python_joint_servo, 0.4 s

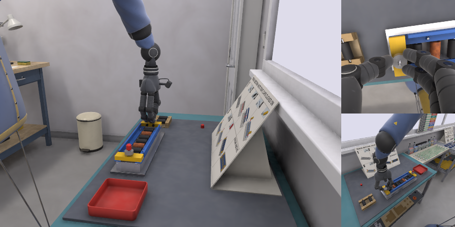R joints 130 -2 -133 107 -38 27 -50, 675 125 92, 0 0 -100, -41 -91 0, 15, tips 0 -20 176, 15 17 178, -15 18 177. Torso joints 581. Base. Camera 665 -941 442, 8 95 -30, 100 -8 1
arm.servo_j([2.263, -0.038, -2.326, 1.859, -0.665, 0.467, -0.872])
arm.gripper.move(0.015)
arm.move_thumb(0.000, -0.020, 0.176)
arm.move_index(0.015, 0.017, 0.178)
arm.move_middle(-0.015, 0.018, 0.177)
torso.move(0.581)
base.move(0.000, 0.000, 0.000)

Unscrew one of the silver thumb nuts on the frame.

arm.servo_j([2.338, -0.108, -2.434, 1.875, -0.491, 0.499, -1.641])
arm.gripper.move(0.000)
arm.move_thumb(0.000, -0.009, 0.172)
arm.move_index(0.015, 0.010, 0.175)
arm.move_middle(-0.015, 0.012, 0.175)
